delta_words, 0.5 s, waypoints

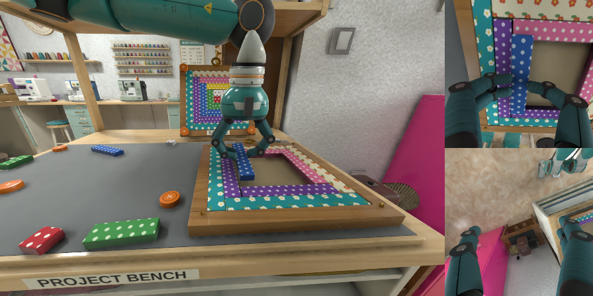R 458 -138 -34, 0 100 0, -95 0 30, 126, tips 0 -75 146, 12 74 147, -12 74 147. L 41 142 299, 0 100 7, 100 0 5, 21, tips 0 21 130, 12 -17 131, -12 -17 131. Base. Head 18 22. Camera 196, 0 37 93, 100 0 0

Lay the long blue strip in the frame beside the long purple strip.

R right 0i500500500 L down 4 near 2 tipaway 0 close 15t500495497i500504498m500504498 B500500500
